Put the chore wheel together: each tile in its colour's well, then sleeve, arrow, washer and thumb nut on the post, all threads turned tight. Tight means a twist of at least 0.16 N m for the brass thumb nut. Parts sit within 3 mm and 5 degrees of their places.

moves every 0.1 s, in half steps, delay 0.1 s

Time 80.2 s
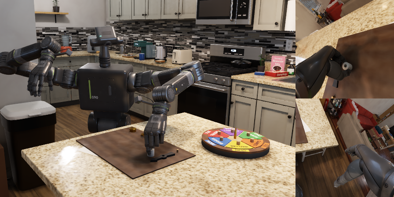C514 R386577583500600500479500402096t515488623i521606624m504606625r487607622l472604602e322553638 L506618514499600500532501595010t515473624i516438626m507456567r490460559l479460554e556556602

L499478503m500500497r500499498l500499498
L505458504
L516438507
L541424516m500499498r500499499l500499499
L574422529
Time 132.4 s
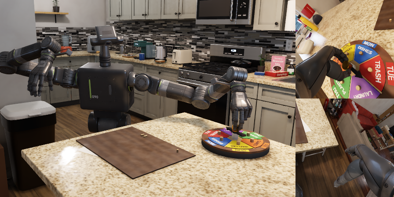C514 R386577583500600500479500402096t515488623i521606624m504606625r487607622l472604602e321553638 L595604546500600500501500600029t516475624i525431626m506430626r490458556l478458551e575594631

L498498501500386500500t499504500i499496499m500496499r500502503l500501501
L496496500500378500500i499497500m500497500r500501506l501502505
L495496498499386498500m500499500r500501505l500501504
L497496499499400498500l500501503e517370506
L503496501500410500500i500501500r500499504l501502503e504314503
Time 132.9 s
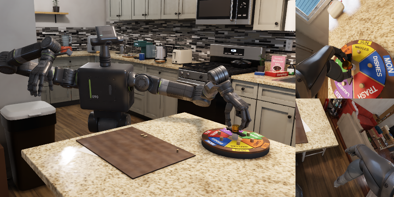C514 R386577583500600500479500402096t515488623i521606624m504606625r487607622l472604602e321553638 L594604545500600501421500561038t515479624i524426625m506426626r490460561l478460555e575592632

L504496503500408500500l501501503e474294478
L498496501498402501500e442324438
L496492497497394499500t500496500i500505500m501505500r500500502l500499502
L498494497497386499500
L498498497499388498500t500496500i500505500m500505500
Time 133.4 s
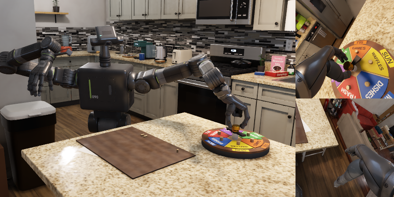C514 R386577583500600500479500402096t515488623i521606624m504606625r487607622l472604602e321553638 L595603546500600501401500483033t515477624i524430625m506429626r491459566l479461559e568551623

L499498498499400498500t500501500i500505500m500506500
L497498499500426500500i500505500m500506500
L497498502500460500500i500503500m500501500
Lt500494499i500502499m500503498r500500499
Lt501487498i499505498m499506497r499500497l500500498
